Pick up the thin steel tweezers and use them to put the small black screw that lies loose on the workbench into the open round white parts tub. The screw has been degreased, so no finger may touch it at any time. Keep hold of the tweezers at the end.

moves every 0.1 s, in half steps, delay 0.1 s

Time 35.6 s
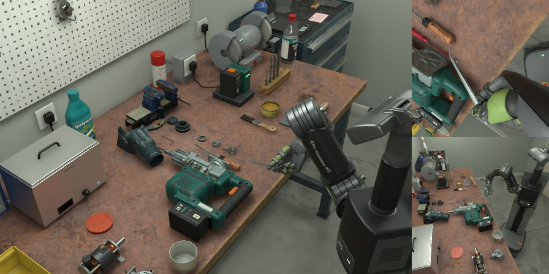C537 R548742540418495444495600499001t516541613i526564613m507554615r488546560l474544555e563675505

R469458570471532491500e513500521
R469458570472532490500e523492520
R469460567469532490500e521494521
R468464566469532490500
R463468564469532490500
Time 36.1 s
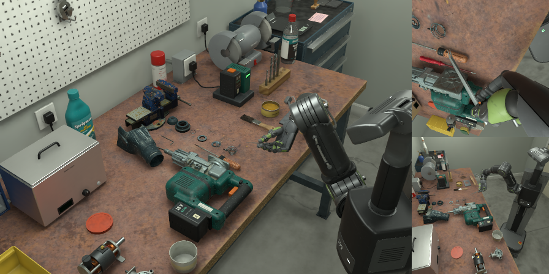C537 R540733558406491468500597475001t516541613i526563613m507554615r488546559l474544555e566675510

R464472561471532491500
R462474557472532490500
R463478554471532491500
R461482550471532491500
R460488546471532491500
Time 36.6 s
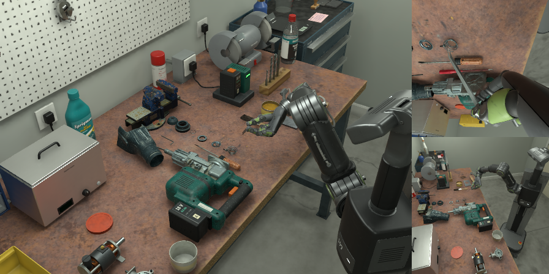C537 R531728572400494494498588453001t516541613i526563613m507554615r488546559l474544555e566676514

R458492543472532493500e487512509
R457498538472534493500
R454504535472534495500
R453506531472534495500
R453510528472534495500
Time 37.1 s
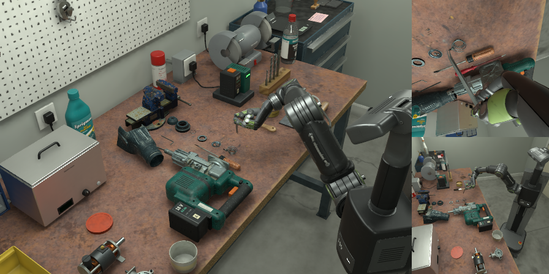C537 R520728583402501521487575435001t516541613i526563613m507554615r488546559l474544555e564679515

R452512527472534493500
R452516524473532494500
R450516522472532495500
R452518521472532495500e479516500
R455516518475530496500e477518499
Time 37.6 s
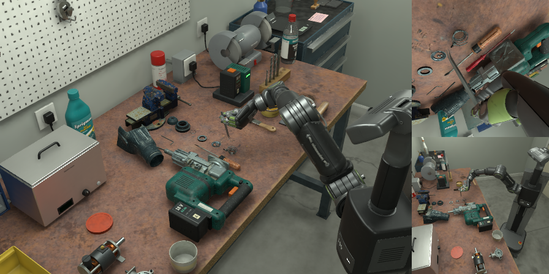C537 R509732590411514544472560425001t516541613i526563613m507554615r488546559l474544555e560681516

R461516516479526494500
R471510510485520498500
R483506507490514498500
R491502502
hold
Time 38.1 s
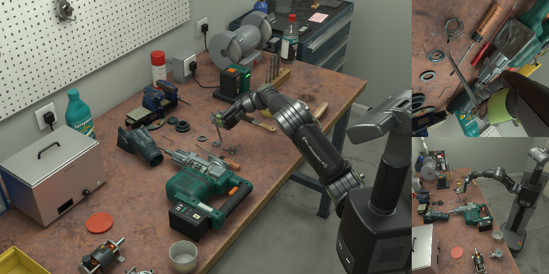C537 R502735593419522555461551423001t516541613i526563613m507554615r488546559l474544555e557684515

R500500497500500500500
Rt501504499m500497499
hold
R504500496499500501500
R509506495496502504500
R513512494493502507500
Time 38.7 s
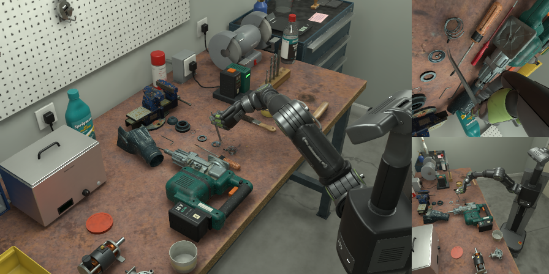C537 R502735593419522555461551423001t517542613i526563613m507554615r488546559l474544555e557683515

R513516494493502507500
R510512494494502505500
hold
hold
R500498497
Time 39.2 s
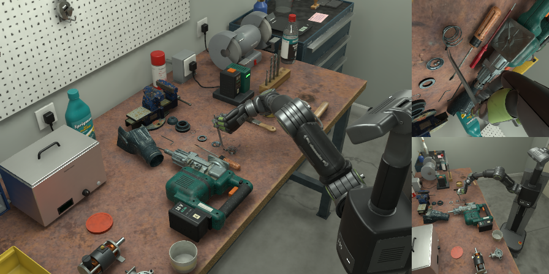C537 R505738592420521555458545421001t517542613i526563613m507554615r488546559l474544555e559683516

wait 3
R500500500
R501500501
R501504501
R501506499
R501506499
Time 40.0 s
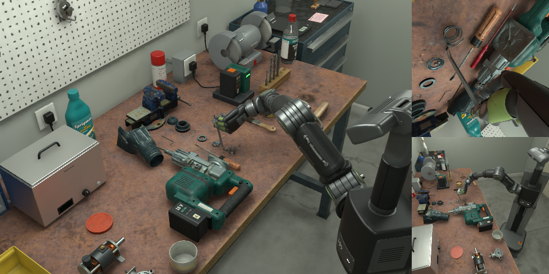C537 R505739593420521555458545421001t517542613i526563613m507554615r488546559l474544555e559684517

R501506499
hold
hold
R500498497
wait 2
R504498496
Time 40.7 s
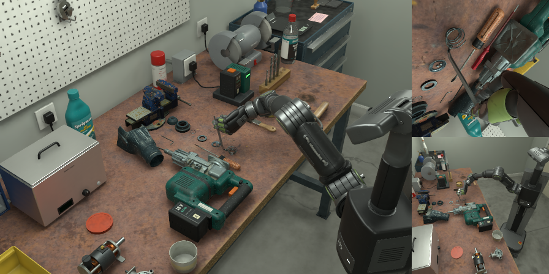C537 R505740593420521555458545421001t517542613i526563613m507554615r488546559l474544555e558684518

R507496493
hold
hold
hold
Rt499503499
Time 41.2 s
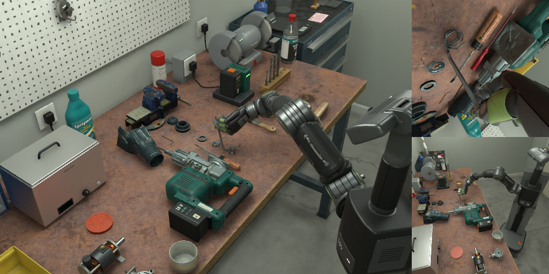C537 R506740592420521555458545421001t517542613i526563613m507554615r488546559l474544555e559683517

hold
Rt500508497i499498499m499495497
Rt501515494i499494498m499491495r500501499l501501499
Rt502521491i499492498m498489494r500500498l501500498
hold
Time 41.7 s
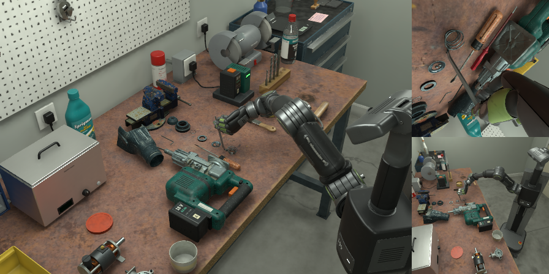C537 R506740592420521555458545421000t517543613i525562612m508553614r488547559l474544554e559683517

Rr500500498l500500498
Rm497488494r500500498
hold
hold
hold
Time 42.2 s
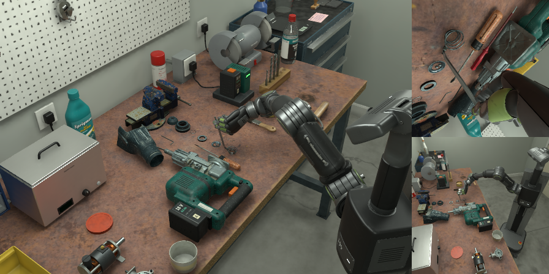C537 R506740592420521555458545421000t516544612i525561612m506554615r488546556l474544552e559683517

R497496500
R496492501
R494486502
R494478502
R494466502
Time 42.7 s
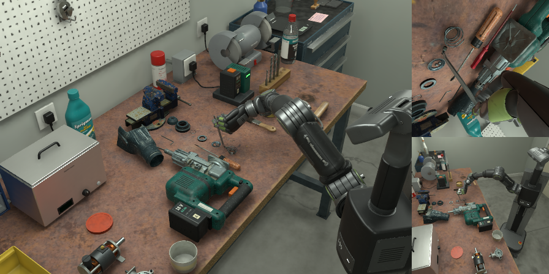C537 R504738593420522555458545421000t516544612i525561612m506554615r488546556l474544552e559683517

R497468500e499498496
R499478499e497500497
Re497502500
hold
hold
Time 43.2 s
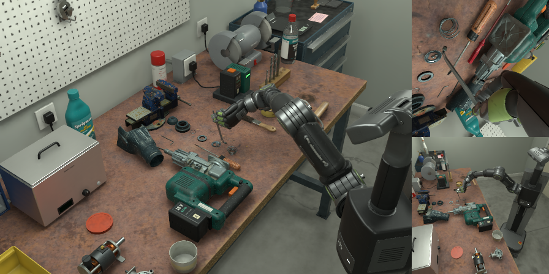C537 R504734593420521555458545421000t516544612i525561612m506554615r488546556l474544552e559683516

R500456484499494501500
R495416470499490501500e510478475
R491392447501482501500e511472461
R486406430501480499500
R480426411500476500500
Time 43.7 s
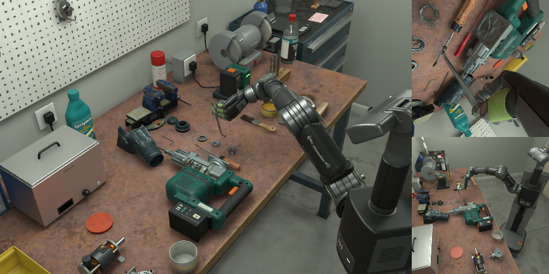C537 R503720587415521549464545418000t516544612i525561612m506554615r488546556l474544552e560679512

R477444398500476500500
R476462385500474500500e504482435
R475470381500474500500e501486432
R474482379500472500500t502518492m499487493r500501499l500501499e501492438
R473490382500472500500e505492442
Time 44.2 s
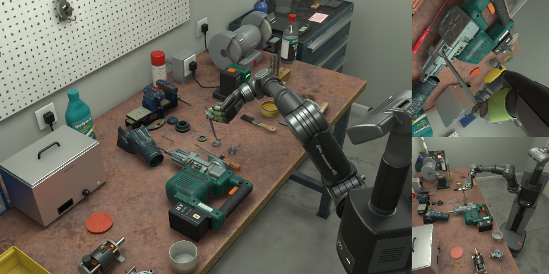C537 R496708559407521529483545413000t516544612i525561612m506554615r488547556l474544552e562673494

R476496385500472500500e505496445
R477498387500474500500e506498447
R477500387500474500500e507502448
R475500384500472500500e507504448
R475500384500472500500e507506451
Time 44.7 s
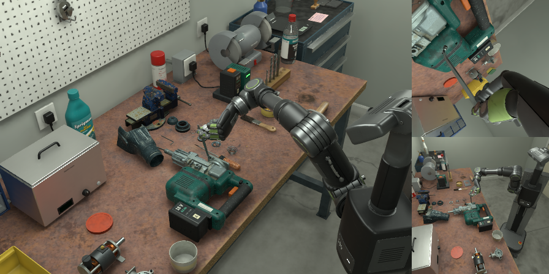C537 R490708532403521509502546411000t517544612i525561612m508554615r488547555l474545551e564673480

R476498382500472500500e509506450
R476496382499474499500e520502459
R478492381497474500500e530494468
R478492381499476501500e539486481
R476492382500476500500e543482494
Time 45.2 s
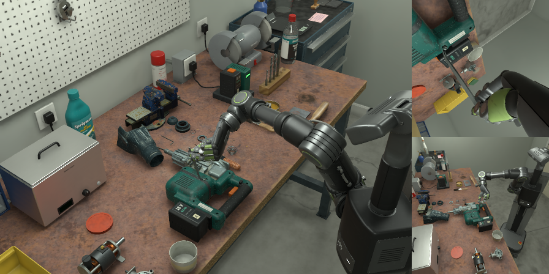C537 R484708503403521488520545413000t517544612i525561612m508554615r488547555l474545551e569673471

R476496382500474500500e539482505
R476498382500474500500e524490503
R477506384500474500500e514494504
R476516385500476500500e505494509
R477528389500476500500e500492524
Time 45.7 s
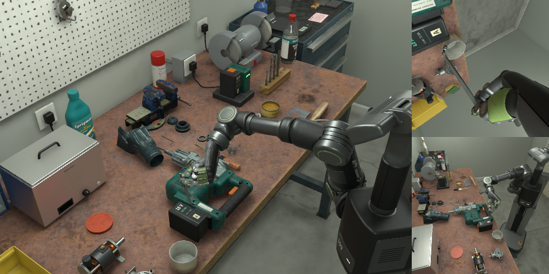C537 R478709475407522469538545419000t517544612i525561612m508554615r488547555l474545551e575670471

R480536395500478500500e490496522
R482540407500482500500e482502516
R484540421500486500500e479504513
R488532441499490501500e481504512
R494524460499492501500
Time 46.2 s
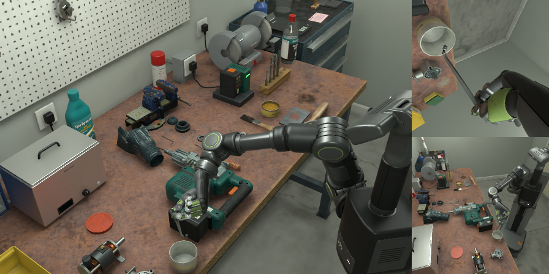C537 R473717454412521457548545425000t517544612i525561612m508554615r488547555l474545551e572670475

R498512480
hold
Rt503518492m497486492
R501500499
hold
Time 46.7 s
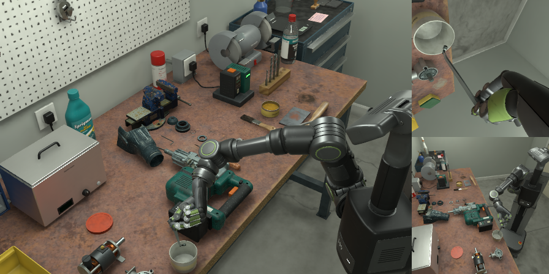C537 R473719452413521455549545426000t517544613i525561612m507553614r488547555l474545551e571671475

hold
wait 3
R502518506
R502540514
R501564513
R500572506
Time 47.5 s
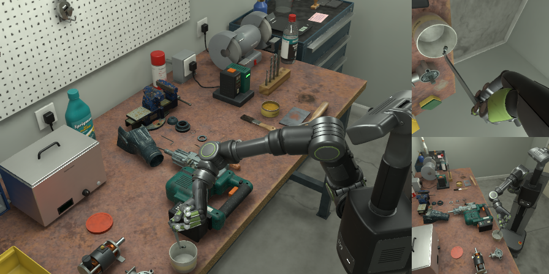C537 R473724454413521455549545426000t517543613i525561612m507553614r488547555l474545551e568672477

R501566499e474514501
R501552499e479512497
R503536497
R504526499
hold
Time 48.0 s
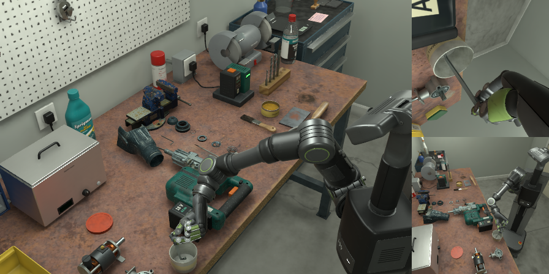C537 R473737454413521455549545426000t517543613i525561612m507553614r488547555l474545551e563674477

R501504499
hold
hold
hold
Rt501513495i500497500m499490495r500501499
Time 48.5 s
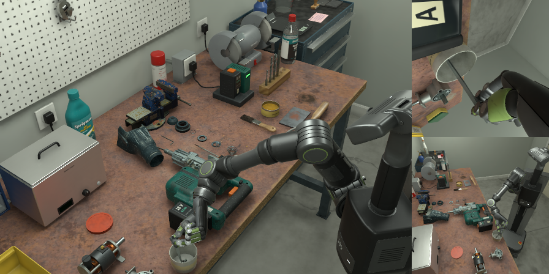C537 R473739454413521455549545426000t517543613i525561612m507553614r488547555l474545551e563674477

Rt500509497i500499500m499492496
Rt499506498i500499500m500493496
Rt499504498i500501500m501495497
Rt499504499i500502500m500496498r500499501
Rt499503499r500499502l500500501
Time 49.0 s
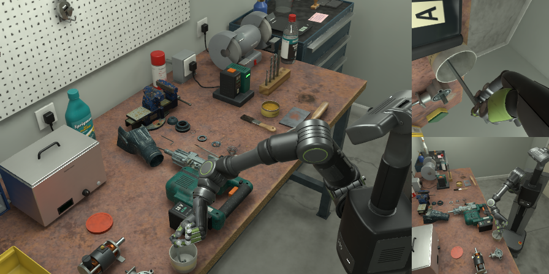C537 R473739454413521455549545426000t516542613i525562613m506553614r488548555l474545551e563674477

Rm500497499r500499503l500500502
Rt500503499i500503501l500499502
Rt500502499m500498499r500500503l500499502
Rl500499502
R496498496m500498499r500499502
